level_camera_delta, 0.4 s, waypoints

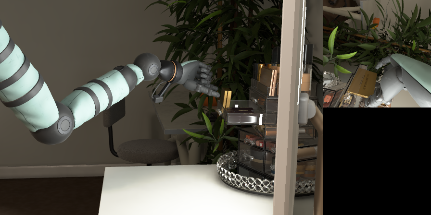R 160 158 1248, 92 38 -5, 12 -16 98, 56, tips 15 -2 124, 25 95 126, 5 44 74, -11 40 66, -27 38 59. Camera 1144, 0 17 99, 100 0 0

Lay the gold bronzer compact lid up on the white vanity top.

R502502499493494495499t500501500i500500500m500500500r500500500l500500500
